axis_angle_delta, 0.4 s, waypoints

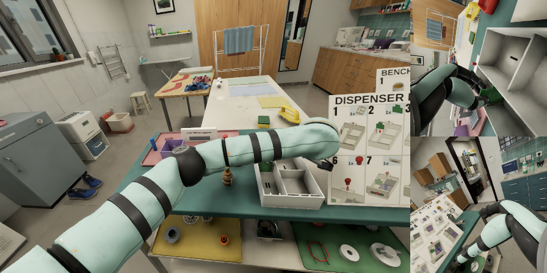R 297 -469 292, 83 39 -38, 42 -91 -1, 81, tips 13 -10 103, 18 89 104, 3 90 105. L 632 45 67, -6 47 -88, -98 -19 -3, 12, tips 12 -27 104, 20 -52 105, 6 -52 105. Base. Head 25 21. Camera 208 38 436, 73 40 -55, 42 -90 -11

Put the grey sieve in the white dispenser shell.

right position: 0.0 0.0 0.0; rotation: -0.68 -0.73 -0.01 0.1
left position: 1.1 7.1 4.0; rotation: 0.91 -0.11 -0.40 0.9; gripper: 2.0; thumb: 0.0 0.4 0.0; index: 0.0 -0.4 0.0; middle: 0.0 -0.4 0.0
base: 0.0 -0.1 0.0
head: -0.1 0.0
